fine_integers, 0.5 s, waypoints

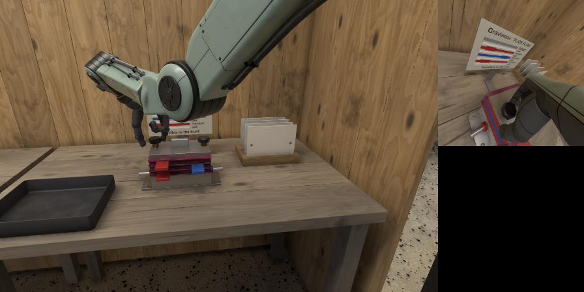R 625 -352 985, 0 0 -100, -49 -87 0, 34, tips 19 19 149, 19 92 150, 8 53 89, -13 48 79. Base. Camera 158 280 1261, 32 -87 -37, -94 -35 0
62459,-35239,98493,30353,-8011,3,3398,1936,1923,14882,1943,9192,14985,816,5271,8906,-1326,4823,7919,0,0,0

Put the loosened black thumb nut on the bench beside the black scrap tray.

62615,-35342,98391,30360,-8004,1,3264,1943,2006,14872,1979,9227,15050,816,5271,9009,-1326,4824,8004,-25,0,-7
